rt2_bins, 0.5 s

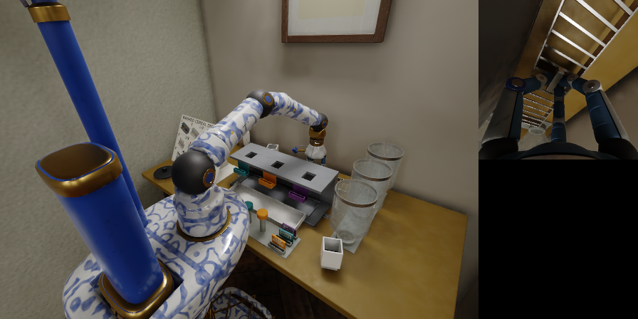R 660 -99 61, 0 0 -100, 100 -3 0, 6, tips 0 -18 146, 7 5 144, -4 4 146. Base. Camera -252 -420 716, 65 55 -52, 60 -79 -8

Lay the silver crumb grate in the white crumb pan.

0 130 146 212 125 119 123 255 128 128 128 128 128 128 128 128 128 128 128 128
